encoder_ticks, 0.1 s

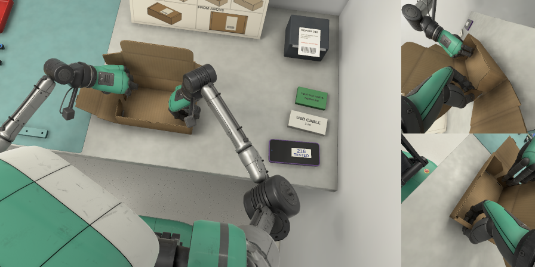R joints 41 24 -46 87 50 -88 -49, 468 -113 821, 2 -41 -91, 3 91 -41, 6, tips 16 37 122, 23 57 122, 6 59 121, -11 44 57, -22 42 51. L joints 27 29 -30 93 67 -63 -71, 509 90 848, 34 -9 -94, -4 99 -11, 4, tips 15 -35 124, 24 -53 126, 6 -55 125, -10 -40 66, -22 -39 59. Torso joints 306. Base. Camera 49 -169 1829, 34 2 -94, 14 -99 3
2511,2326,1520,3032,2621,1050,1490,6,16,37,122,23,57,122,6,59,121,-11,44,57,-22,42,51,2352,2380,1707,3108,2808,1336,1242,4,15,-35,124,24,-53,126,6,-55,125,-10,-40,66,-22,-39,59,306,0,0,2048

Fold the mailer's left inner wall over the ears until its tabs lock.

2514,2321,1510,3024,2612,1045,1493,0,19,64,110,22,50,119,5,51,118,-11,44,56,-21,41,51,2354,2383,1709,3102,2819,1331,1227,0,15,-40,124,24,-51,126,6,-51,125,-10,-40,66,-21,-39,59,306,0,0,2048
